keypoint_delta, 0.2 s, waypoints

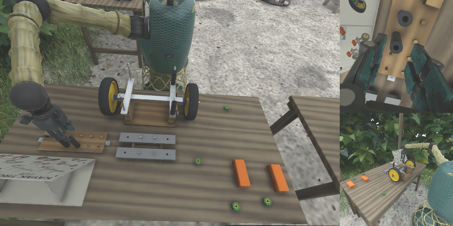R -393 624 314, -1 100 0, 2 0 100, 38. Base. Camera 768, 6 82 57, 100 -8 0

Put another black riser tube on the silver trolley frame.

R501512500 B500500500
